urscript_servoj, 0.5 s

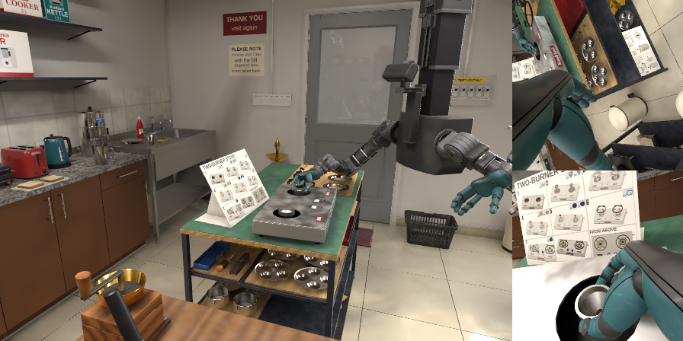R joints 26 32 -38 112 6 -63 105, 618 -119 952, 48 59 -64, 78 -63 0, 32, tips 16 14 124, 15 78 125, 6 45 63, -10 42 56. L joints 143 122 -105 103 -80 95 56, 346 642 1105, 71 29 -64, -3 92 38, 96, tips 15 12 123, 21 -106 124, 4 -106 125, -13 -107 122. Torso joints 338. Base. Camera 1228 1433 1496, -23 -94 -26, -97 24 0
servoj([0.4605, 0.5663, -0.6590, 1.9576, 0.1017, -1.1083, 1.8408]) # right
rq_move(169) # right
set_thumb([0.016, 0.014, 0.124]) # right
set_index([0.015, 0.078, 0.125]) # right
set_middle([0.006, 0.045, 0.063]) # right
set_ring([-0.010, 0.042, 0.056]) # right
servoj([2.4904, 2.1380, -1.8299, 1.7939, -1.3950, 1.6623, 0.9851]) # left
rq_move(0) # left
set_thumb([0.015, 0.012, 0.123]) # left
set_index([0.021, -0.106, 0.124]) # left
set_middle([0.004, -0.106, 0.125]) # left
set_ring([-0.013, -0.107, 0.122]) # left
set_torso([0.338])
set_base([0.000, 0.000, 0.0000])

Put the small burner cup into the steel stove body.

servoj([0.4614, 0.5654, -0.6586, 1.9572, 0.1039, -1.1103, 1.8397]) # right
rq_move(150) # right
set_thumb([0.016, 0.008, 0.125]) # right
set_index([0.015, 0.084, 0.125]) # right
set_middle([0.006, 0.044, 0.063]) # right
set_ring([-0.010, 0.041, 0.056]) # right
